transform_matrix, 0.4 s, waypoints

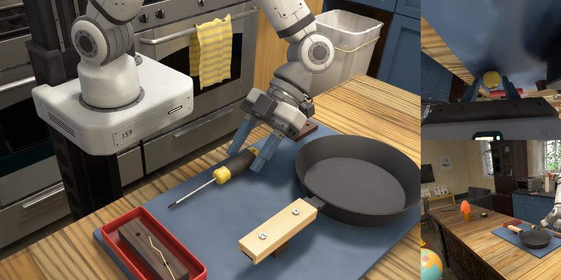R 518 -21 35, -6 -70 -71, 100 -9 1, 51. Camera 895 -503 508, -57 59 -58, 72 70 0
matrix: 0.068 0.996 -0.056 0.518 0.705 -0.087 -0.704 -0.021 -0.706 0.008 -0.708 0.035; gripper: 0.051

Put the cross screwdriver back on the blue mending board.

matrix: 0.064 0.996 -0.059 0.518 0.707 -0.087 -0.702 -0.020 -0.705 0.003 -0.709 0.042; gripper: 0.053
